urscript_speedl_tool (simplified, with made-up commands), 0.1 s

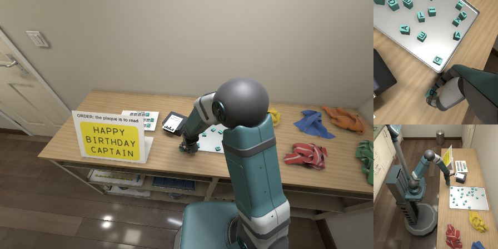R -20 724 423, -62 76 22, 75 65 -13, 7, tips 16 31 124, 16 61 125, 7 45 62. Base. Camera 747, 0 77 64, 100 0 0

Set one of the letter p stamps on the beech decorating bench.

speedl(in_tool([0.000, 0.000, 0.000, 0.00, 0.00, 0.00]), a=5)
rq_move(228)
set_thumb([0.000, -0.024, 0.000])
set_index([-0.001, 0.022, 0.001])
set_middle([0.000, 0.000, 0.000])
set_base([0.000, 0.000, 0.00])
